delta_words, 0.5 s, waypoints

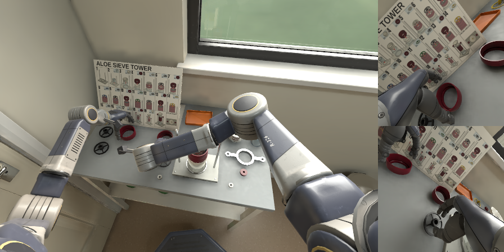R -113 641 341, 0 100 0, 19 0 98, 32, tips 15 24 125, 24 70 125, 6 70 125, -10 40 66, -22 39 60. L -301 629 479, 0 100 0, -33 0 -94, 92, tips 15 7 124, 24 -100 125, 6 -100 125, -10 -40 66, -21 -39 60. Base. Head -5 52. Camera 683, 0 79 62, 100 0 0

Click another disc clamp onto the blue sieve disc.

R right 2 open 1t500500500i500500499m500501500r499500500l500500500 L right 2 close 1t500500500i500500500m500500500r500500500l500500500 B500500500
